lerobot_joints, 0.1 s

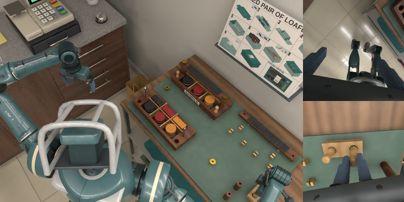R joints 98 117 -94 97 -93 94 -84, 205 -633 104, -1 0 -100, -90 43 1, 16. L joints 149 48 -117 108 131 -98 54, 356 216 344, 0 0 -100, 0 -100 0, 110. Torso joints 387. Base. Camera -206 -276 1254, 53 16 -83, 28 -96 0
{"right_j1.pos": 98.3, "right_j2.pos": 116.6, "right_j3.pos": -93.8, "right_j4.pos": 97.1, "right_j5.pos": -93.2, "right_j6.pos": 94.4, "right_j7.pos": -84.0, "right_grip.pos": 15, "left_j1.pos": 149.2, "left_j2.pos": 47.9, "left_j3.pos": -116.7, "left_j4.pos": 108.4, "left_j5.pos": 131.3, "left_j6.pos": -98.0, "left_j7.pos": 54.2, "left_grip.pos": 100, "t1.pos": 386.5, "forward.pos": 0.0, "left.pos": 0.0, "turn_left.pos": 0.0}

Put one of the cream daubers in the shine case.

{"right_j1.pos": 96.5, "right_j2.pos": 115.1, "right_j3.pos": -85.7, "right_j4.pos": 99.9, "right_j5.pos": -90.9, "right_j6.pos": 100.9, "right_j7.pos": -79.9, "right_grip.pos": 0, "left_j1.pos": 149.2, "left_j2.pos": 47.9, "left_j3.pos": -116.7, "left_j4.pos": 108.3, "left_j5.pos": 131.3, "left_j6.pos": -98.0, "left_j7.pos": 54.2, "left_grip.pos": 100, "t1.pos": 386.6, "forward.pos": 0.3, "left.pos": 0.0, "turn_left.pos": 0.0}
